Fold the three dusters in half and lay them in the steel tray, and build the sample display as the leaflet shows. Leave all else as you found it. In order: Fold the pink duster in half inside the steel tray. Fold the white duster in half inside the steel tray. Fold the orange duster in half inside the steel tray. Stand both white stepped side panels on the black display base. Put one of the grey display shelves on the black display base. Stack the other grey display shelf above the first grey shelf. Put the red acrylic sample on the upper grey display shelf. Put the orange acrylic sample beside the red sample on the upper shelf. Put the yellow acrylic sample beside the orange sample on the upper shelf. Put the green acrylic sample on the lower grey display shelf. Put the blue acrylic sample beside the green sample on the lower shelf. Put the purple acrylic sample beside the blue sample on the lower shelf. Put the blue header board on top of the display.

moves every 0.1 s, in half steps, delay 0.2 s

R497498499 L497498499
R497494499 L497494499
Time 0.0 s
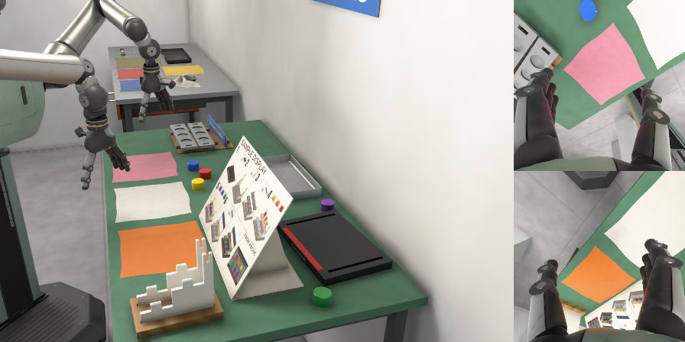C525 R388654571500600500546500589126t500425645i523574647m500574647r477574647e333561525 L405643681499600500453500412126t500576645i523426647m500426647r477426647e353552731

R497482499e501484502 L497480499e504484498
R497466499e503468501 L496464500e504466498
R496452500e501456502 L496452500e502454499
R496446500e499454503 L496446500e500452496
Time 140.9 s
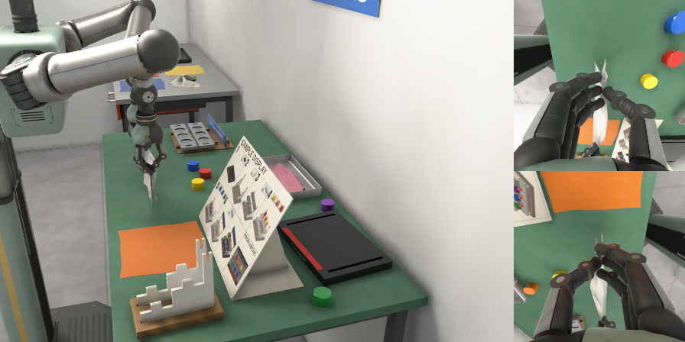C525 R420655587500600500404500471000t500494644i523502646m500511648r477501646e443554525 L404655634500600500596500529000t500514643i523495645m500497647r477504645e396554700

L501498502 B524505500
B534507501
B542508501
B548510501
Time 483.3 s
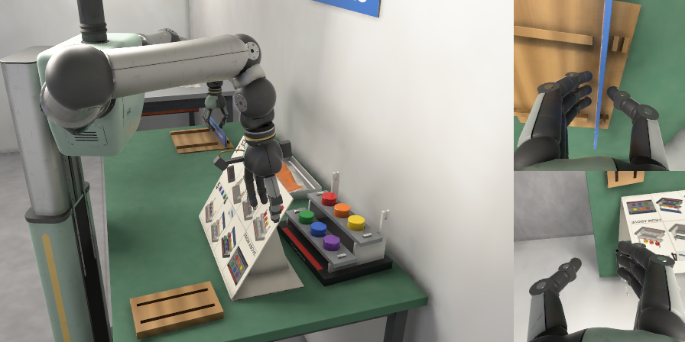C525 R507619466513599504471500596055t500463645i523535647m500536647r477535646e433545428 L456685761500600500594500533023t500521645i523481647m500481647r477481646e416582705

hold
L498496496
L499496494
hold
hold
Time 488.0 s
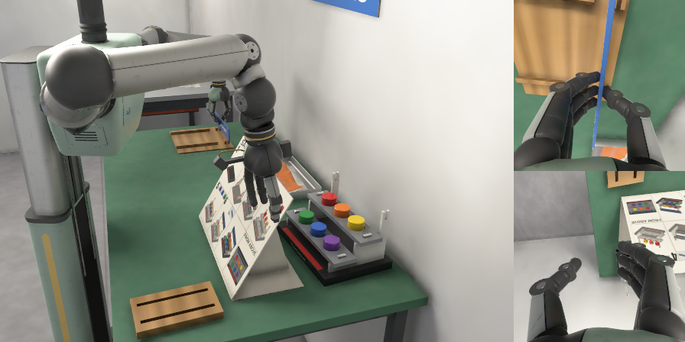C525 R507619466513599504471500596055t500463645i523535647m500536647r477535646e433545428 L462672745500600501594500533000t500511645i523493647m500493647r477492646e404580706

L534492412
L533494408
L537494404
L538494406
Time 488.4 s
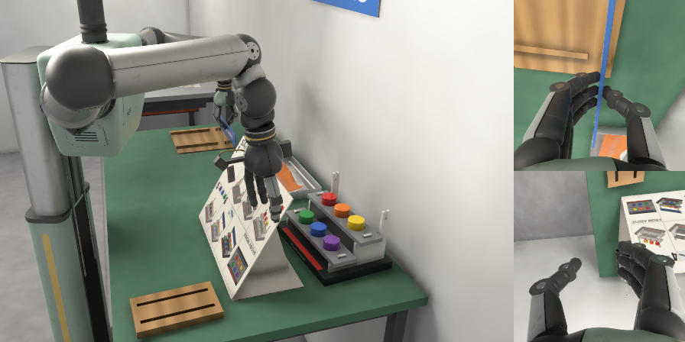C525 R507619466513599504471500596055t500463645i523535647m500536647r477535646e433545428 L469671727500600501594500533000t500511645i523493647m500493647r477492646e402581706

L541490402
L538486406
L541482407
L542478408
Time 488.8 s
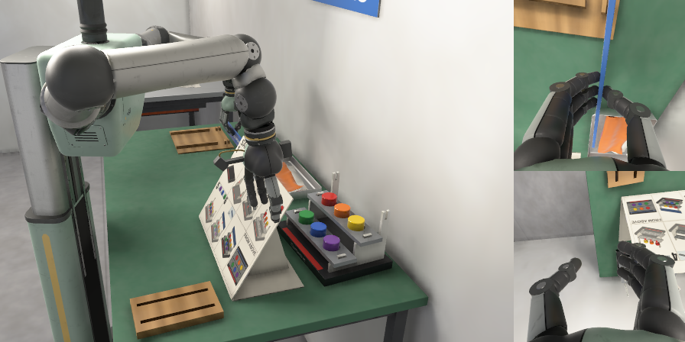C525 R507620466513599504471500596055t500463645i523535647m500536647r477535646e433545428 L478670706500600501594500533000t500511645i523493647m500493647r477492646e407580706

L543474406t500483492i500512495m500513494
L540476409
L536478420e556486488
L530480431e553482487
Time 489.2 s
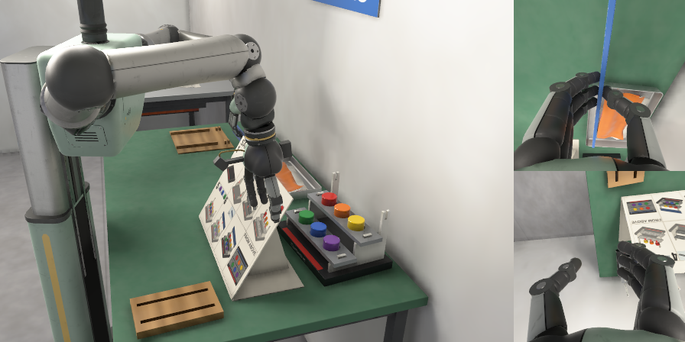C525 R507620466513599504471500596055t500463645i523535647m500536647r477535646e433545428 L488665687500600501594500533000t500511645i523494647m500493647r477492646e418579705

L520484451
L512490468
L504494485499500498500
hold
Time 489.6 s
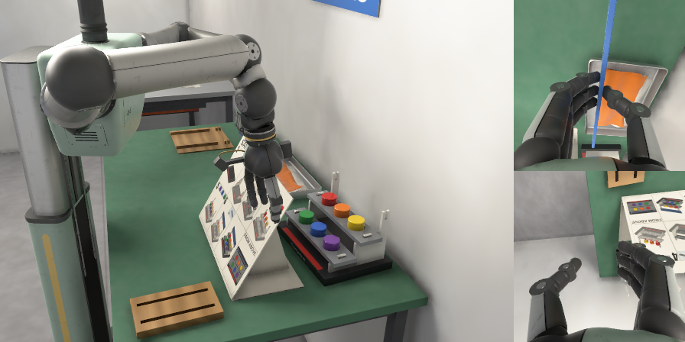C525 R507620465513599504471500596055t500463645i523535647m500536647r477535646e433545427 L493662674500600501594500533000t500511645i523494647m500493647r477492646e429576703

hold
hold
L499498498
hold
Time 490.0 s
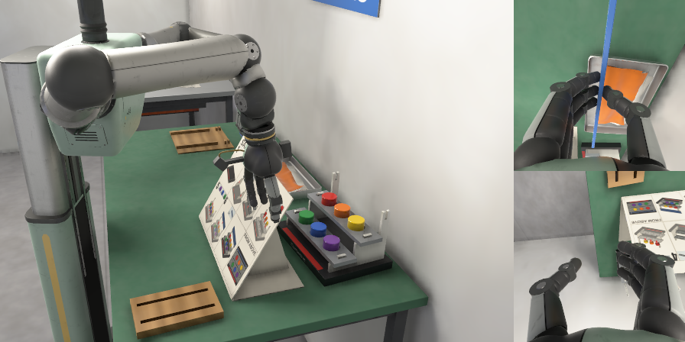C525 R507620466513599504471500596055t500463645i523535647m500536647r477535646e433545427 L494662673500600500594500533000t500511645i523494647m500493647r477492646e430576702

B501497498
B505486492
B511471483
B515458476
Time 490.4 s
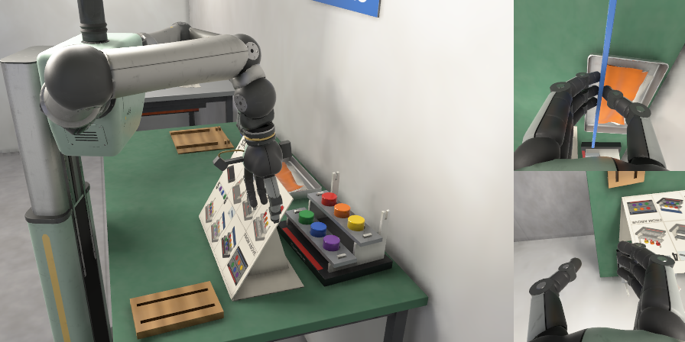C525 R507619465513599504472500596055t500463645i523535647m500536647r477535646e433545427 L495662671500600500595500532000t500511645i523494647m500493647r477492646e430576702

Li500512494r500508497 B517452473
B517452473
B516458475
B511470482
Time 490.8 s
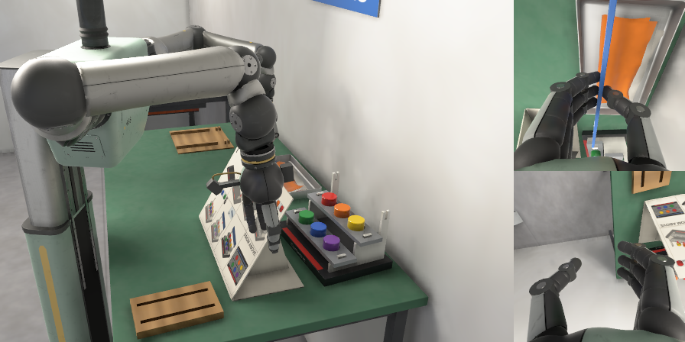C525 R506620436513599503479500598055t500463645i523535647m500536647r477535646e429545408 L509662643500600500597500525000t500511645i523494647m500493647r477492646e445576682

B505487492
hold
hold
hold
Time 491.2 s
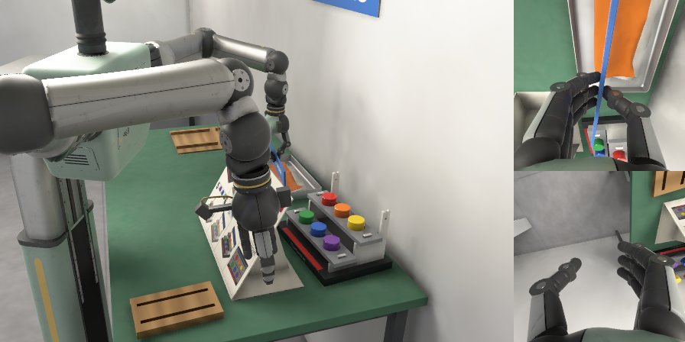C525 R503620419514599503483499599055t500463645i523535647m500536647r477535646e425545392 L516661626500600501598500521000t500511645i523494646m500493647r477492647e455576665

hold
hold
Li500512494m500514493
hold
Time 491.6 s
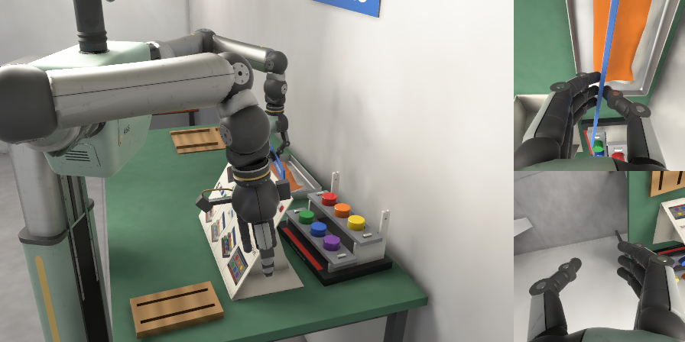C525 R503619423514599502483500599055t500463645i523535647m500536647r477535646e426545393 L515662629500600500598500522000t500511645i523494646m500493647r477492647e455576666

hold
hold
L501490497500498500500
L505478491500496500500e512484492
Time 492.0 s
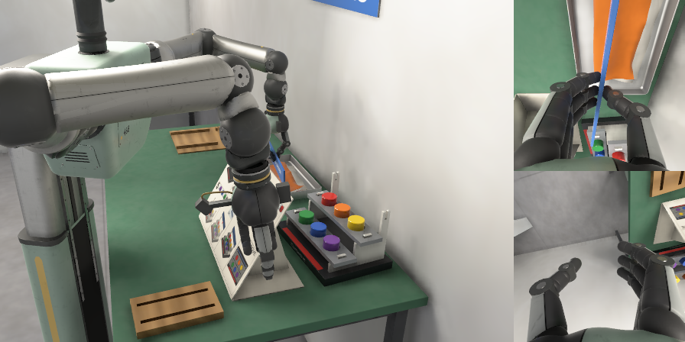C525 R503620421514599502483500599055t500463645i523535647m500536647r477535646e426545392 L516662628500600500598500521000t500511645i523494646m500493647r477492647e455576666

L509464487499494503500e517466490
L515450484499492503500e524454485
L519438480499488503500e529444478
L521432475500486504500e535436471
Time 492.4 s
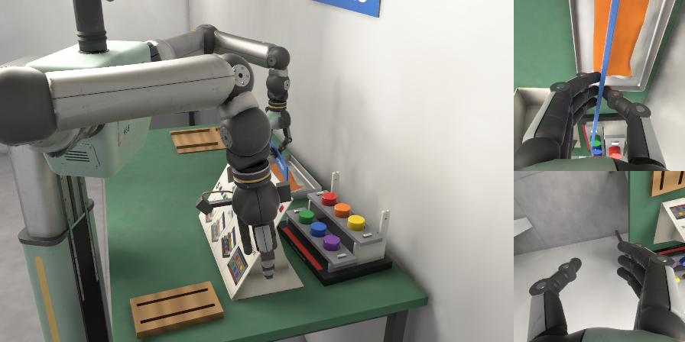C525 R503620421514599502483500599055t500463645i523535647m500536647r477535646e426545392 L517657627499600500597501525000t500511645i523494646m500493647r477492647e457572665

L529438467500488504500e542442463
L536446455497490503500e545450460
L544458442497490503500e554450449
L549464434499490503500t500484493r500509496e558446438
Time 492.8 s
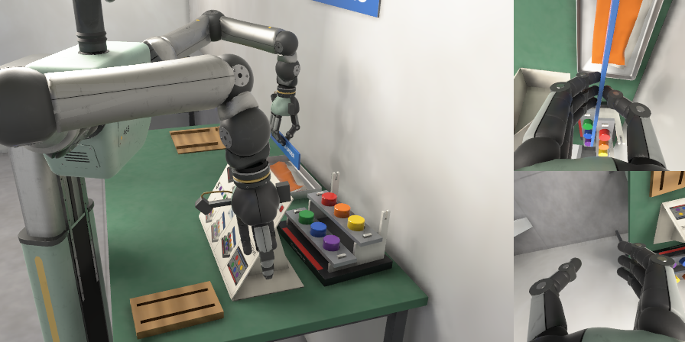C525 R503620421514599502483500599055t500463645i523535647m500536647r477535646e426545392 L523644621497600499594503534000t500511645i523494646m500493647r477492647e463560659

L549470429499492503500e561456431
L548474427499494503500
L549482425500496500500
L551486424499496498500e553478423
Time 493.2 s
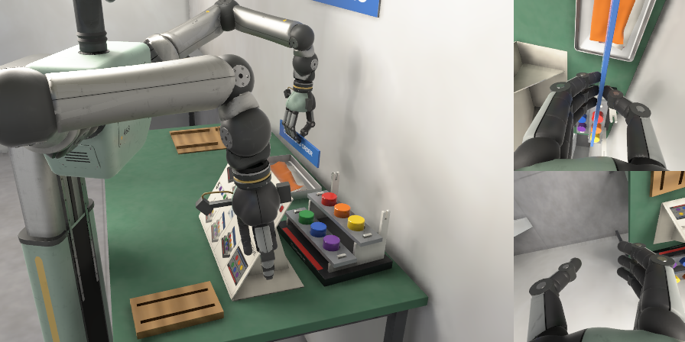C525 R504620421514599502483500599055t500463645i523535647m500536647r477535646e426545392 L533637608495600498592506539000t500511645i523494646m500493646r477492647e475550647

L550492422e549474416
L549494425e549486414
L548498423500500500500e548500412
L547500424e545508411
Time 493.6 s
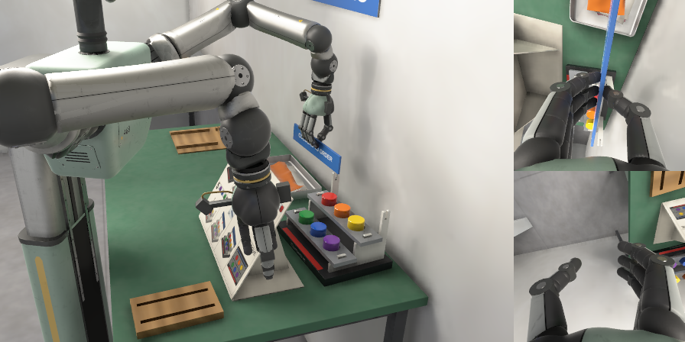C525 R503620421514599502483500599055t500463645i523535647m500536647r477535646e425545392 L546634590494600498591506542000t500511645i523494646m500493646r477492647e486545631

L547500424e540510409
L547498426e536514405
L544500432e529516405
L540500433
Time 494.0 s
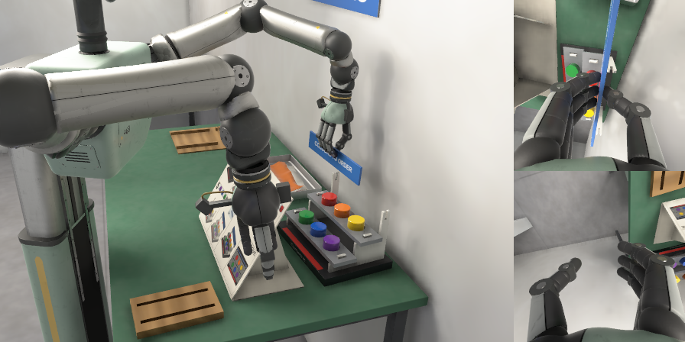C525 R503620421514599502483500599055t500463645i523535647m500536647r477535646e425545392 L557635573494600498591507542000t500511645i523494646m500493646r477492647e496545612

L536502440
L533502447
L528508456
L523510463
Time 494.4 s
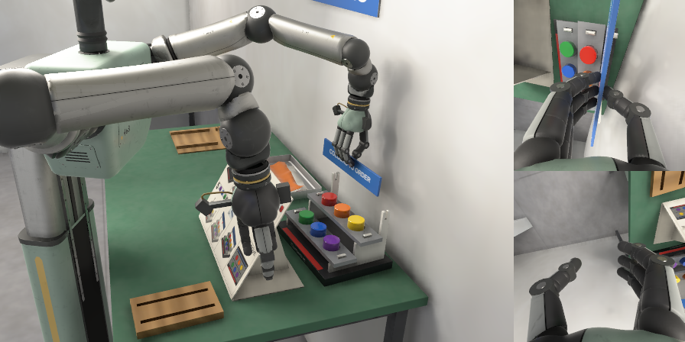C525 R503620421514599502483500599055t500463645i523535647m500536647r477535646e425545392 L566636559494600498590507542000t500511645i523494646m500493646r477492647e502549592

L513514476
L508514488
L503512497
L498508501
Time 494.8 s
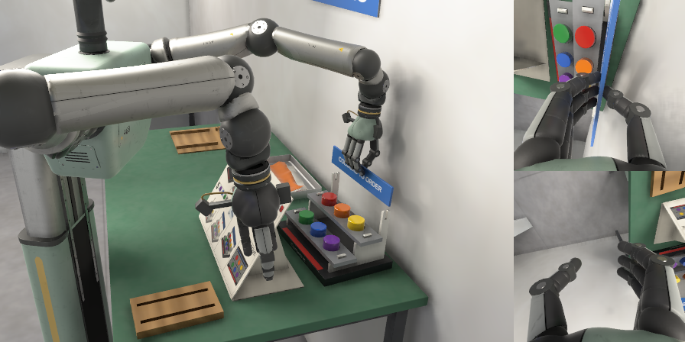C525 R503620421514599503483500599055t500463645i523535647m500536647r477535646e425545392 L571638551494600498590507542000t500511645i523494646m500493646r477492647e503555577

hold
hold
hold
hold
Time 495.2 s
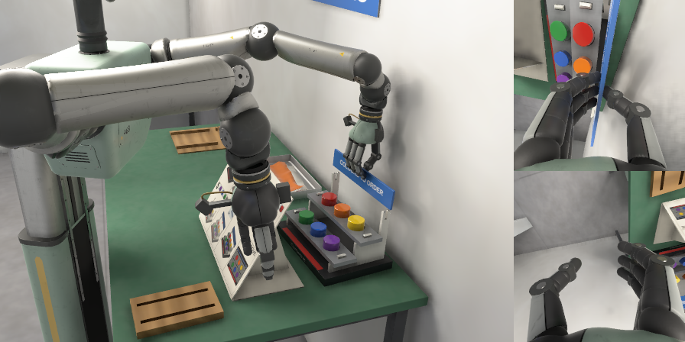C525 R503620421514599502483500599055t500463645i523535647m500536647r477535646e425545392 L572640551494600498591506542000t500511645i523494646m500493646r477492647e503557575

hold
L494500505
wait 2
L495498504m500515492
hold
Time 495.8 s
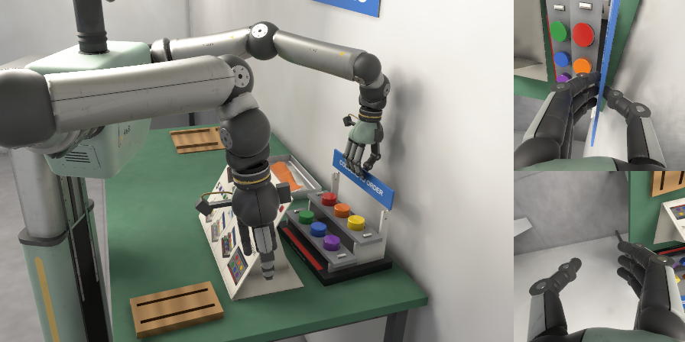C525 R503620421514599503483500599055t500463645i523535647m500536647r477535646e425545392 L572640551494600498591506542000t500511645i523494646m500493646r477492647e503557576

hold
L495500502
L494502501499500498500
L493504499
L493504499497500499500
L493502499
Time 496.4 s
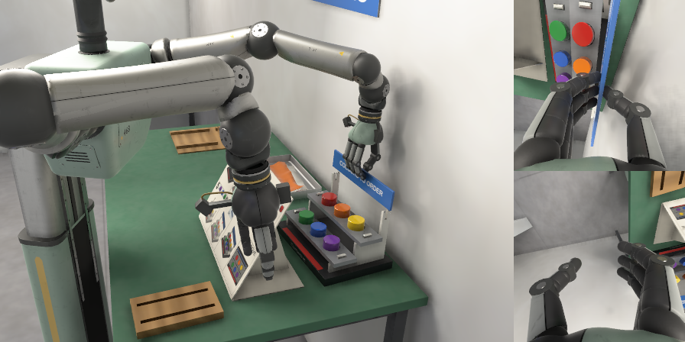C525 R503620421514599503483500599055t500463645i523535647m500536647r477535646e425545392 L572641551495600497591506542000t500511645i523494646m500493646r477492647e504557576

L494502501499500498500
L495500502
hold
hold
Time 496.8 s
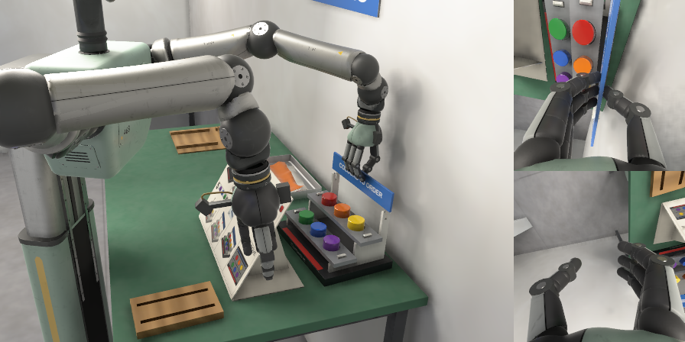C525 R503620421514599503483500599055t500463645i523535647m500536647r477535646e425545392 L572642550496600497591505542000t500511645i523494646m500493646r477492647e504557578

hold
L495500502499498498500
L495502502501498497500
hold
L497500503
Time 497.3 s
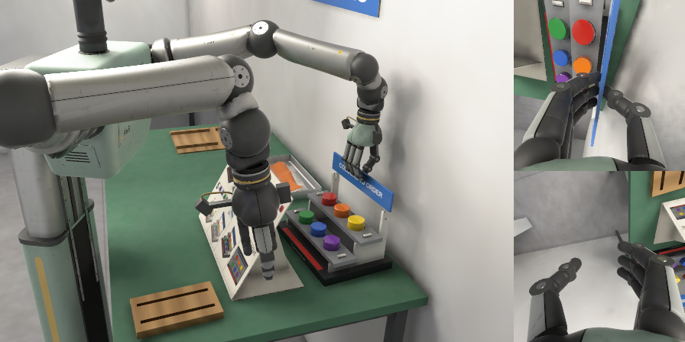C525 R503620421514599503483500599055t500463645i523535647m500536647r477535646e425545392 L572642550496600496590505542000t500511645i523494646m500493646r477492647e504556580

L497500503
hold
hold
L495500504500498500500
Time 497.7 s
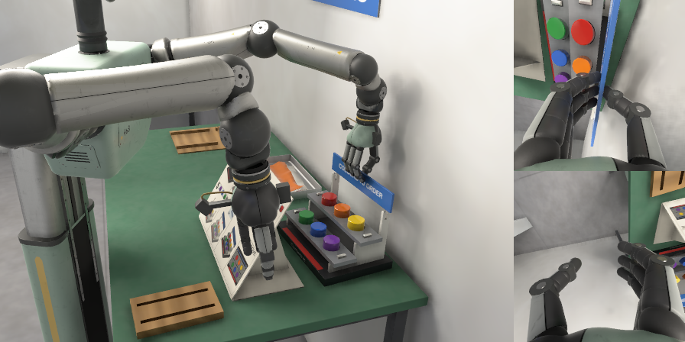C525 R503620421514599503483500599055t500463645i523535647m500536647r477535646e425545392 L572642550497600497590504543000t500511645i523494646m500493646r477492647e504557580

L497502503
L497504503
L496506502
L495506502
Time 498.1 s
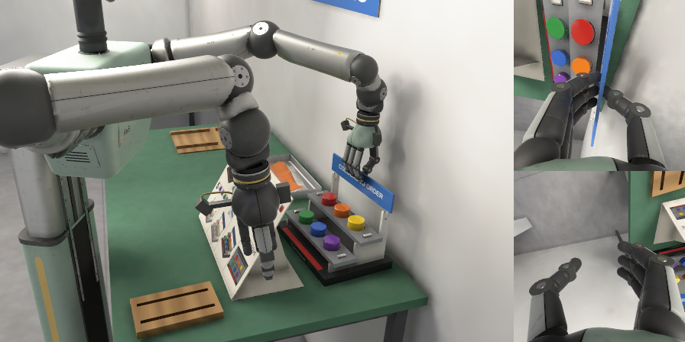C525 R503620421514599503483500599055t500463645i523535647m500536647r477535646e425545392 L572643550497600497590504543000t500511645i523494646m500493646r477492647e504557580

L495506502
L495506504
L497504503
hold
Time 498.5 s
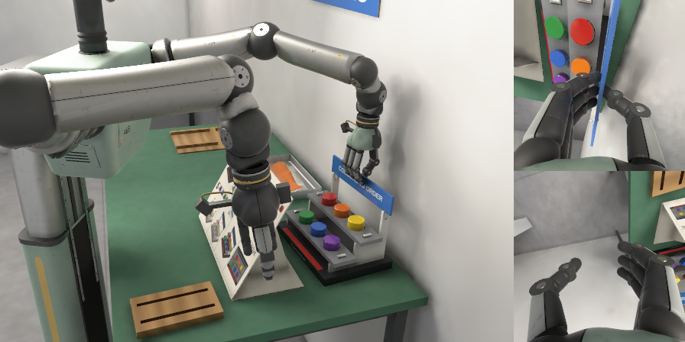C525 R503620421514599503483500599055t500463645i523535647m500536647r477535646e425545392 L572645550497600497590504543000t500511645i523495646m500493646r477492647e504558580

hold
hold
L495502502
L495508502
L495510504
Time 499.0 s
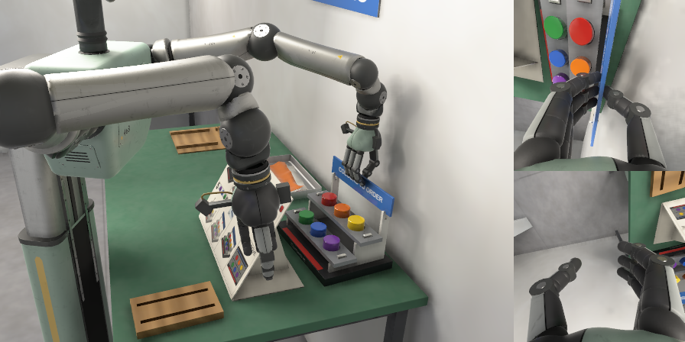C525 R503620421514599503483500599055t500463645i523535647m500536647r477535646e425545392 L572645550497600497590504543000t500511645i523495646m500493646r477492647e504558579

L497508503
L497508503
L495508502
L495506502
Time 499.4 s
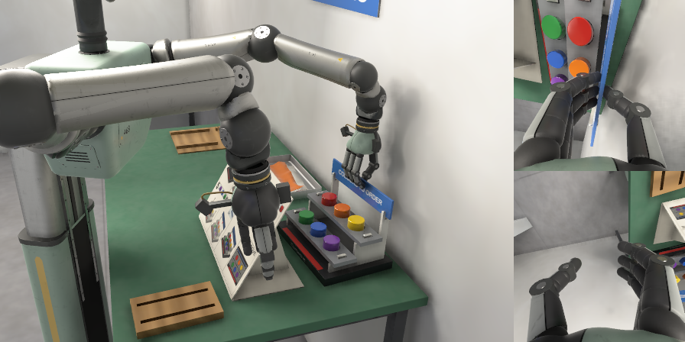C525 R503620421514599503483500599055t500463645i523535647m500536647r477535646e425545392 L572647550497600497590504543000t500511645i523495646m500493646r477492647e504559580

L495504504
L495502504
L495502504
hold
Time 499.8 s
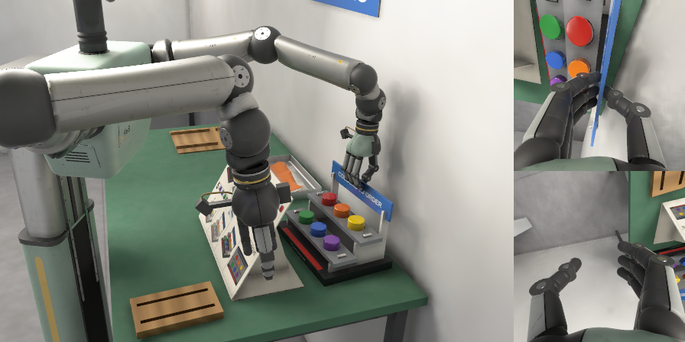C525 R503620421514599503483500599055t500463645i523535647m500536647r477535646e425545392 L572649550497600497590504543000t500511645i523495646m500494646r477492647e505560580

hold
L496500502t500492497i500506497m500508496r500504498
Lt500499500i500501500m500501500r500501500
Lt500501500i500499500m500499500r500499500
hold
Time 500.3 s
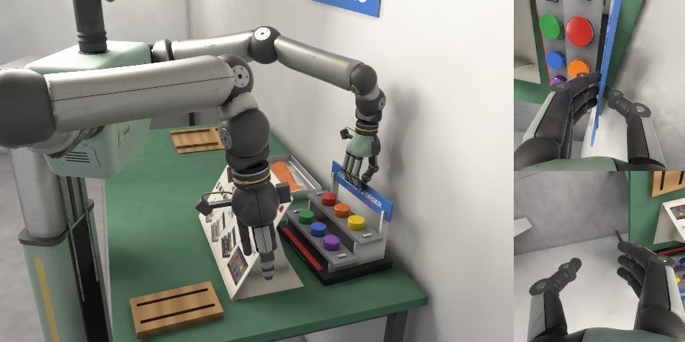C525 R503620421514599503483500599055t500463645i523535647m500536647r477535646e425545392 L572649550497600497590504543001t500512645i523495646m500493646r477492647e505561580

Lt500501500i500499500m500499500r500499500
Li500499500m500499500r500499500
Lt500505500i500494500m500495500r500495500
Lt500508499i500490500m500491500r500492500
Lt500507499
Lt500503499
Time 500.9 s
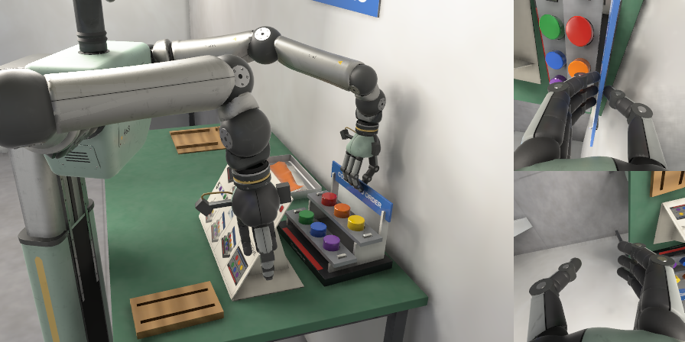C525 R503620421514599503483500599055t500463645i523535647m500536647r477535646e425545392 L572649550497600497590504543008t500516646i523490646m500489647r477488647e505561580

Li500497500
hold
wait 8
L495492504
L495484504
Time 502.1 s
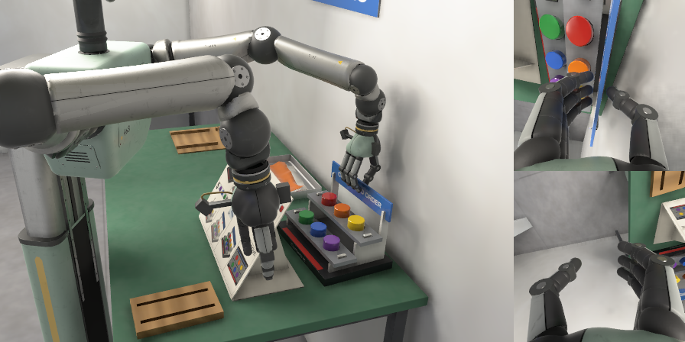C525 R503620421514599503483500599055t500463645i523535647m500536647r477535646e425545392 L572649550497600497590504543020t500520645i523482646m500482647r477482647e505561580

L495474502
L495468502
L496464502
L495466502
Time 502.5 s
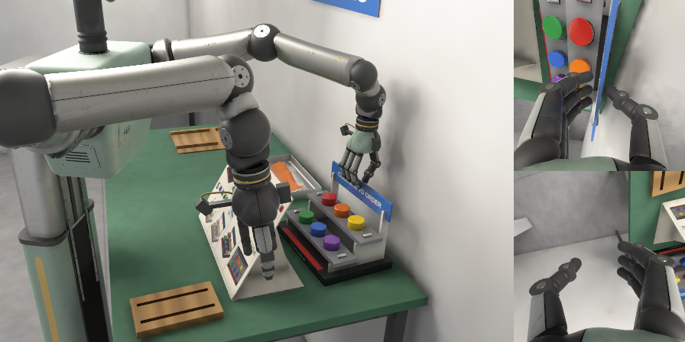C525 R503620421514599503483500599055t500463645i523535647m500536647r477535646e425545392 L572645550497600497590504543020t500520645i523482646m500482647r477482647e504559580

L495472502
L495482502
L496490502
hold
